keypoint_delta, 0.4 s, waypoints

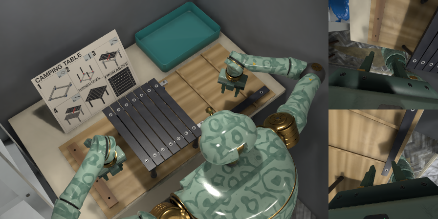R 238 1407 899, -1 100 -1, 93 0 -36, 46. L -221 1298 502, 0 100 1, 80 -1 61, 50. Base. Camera 1557, -3 86 50, 100 3 0

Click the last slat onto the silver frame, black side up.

R605564534519501529483501477 L500500500 B500500500
